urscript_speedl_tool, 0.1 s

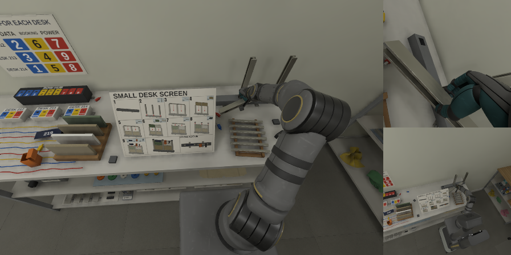R 268 583 598, 28 94 19, -32 -10 94, 15, tips 13 24 104, 18 51 105, 4 53 105. Base. Camera 694, 0 81 59, 100 0 0

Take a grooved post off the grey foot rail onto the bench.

speedl(in_tool([-0.090, -0.003, 0.115, 0.37, 0.48, 0.32]), a=5)
rq_move(255)
set_thumb([0.000, 0.000, 0.000])
set_index([0.000, 0.000, 0.000])
set_middle([0.000, 0.000, 0.000])
set_base([0.000, 0.000, 0.00])
